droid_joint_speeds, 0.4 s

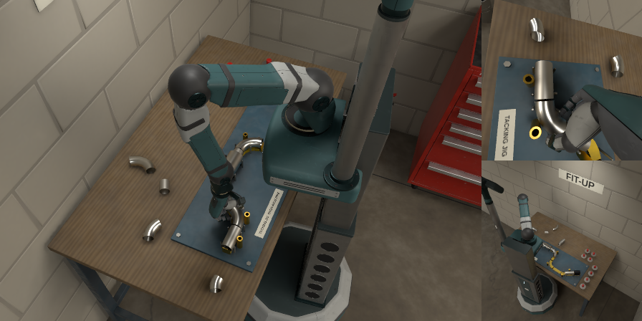R joints -38 62 133 -16 0, 230 152 903, -47 -37 -80, 63 49 -60, 29, tips 14 16 124, 15 75 125, 7 43 66. Torso joints 880. Base. Camera 14 849 2162, 16 -58 -80, -96 -27 0

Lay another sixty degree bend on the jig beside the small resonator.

[-0.01, 0.00, -0.01, 0.01, 0.01, 0.71, 0.000, 0.003, 0.000, 0.000, 0.000, 0.000, 0.001, -0.001, 0.011, 0.000, 0.000, 0.000, 0.000]
